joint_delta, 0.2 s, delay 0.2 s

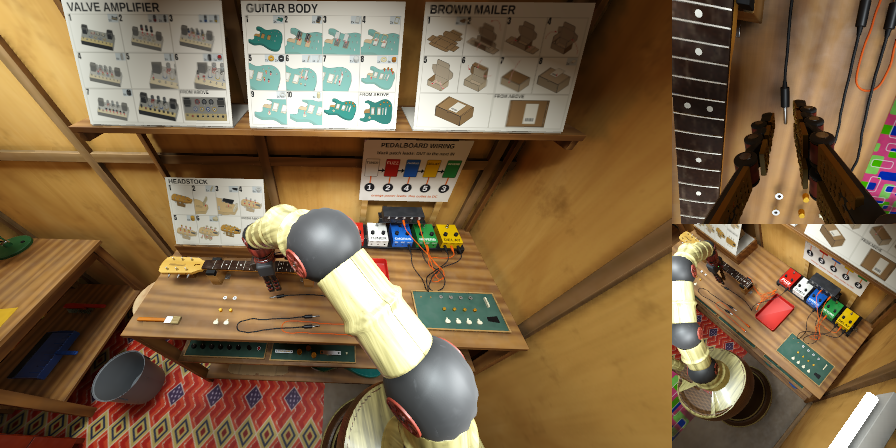R joints -36 25 30 79 -1 47 -58, 544 370 105, 0 -1 -100, -100 -7 0, 20. Torso joints 246. Base. Camera 57 188 900, 70 -8 -71, -11 -99 0

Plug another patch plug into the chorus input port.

R512542534499503424499508 B500500500
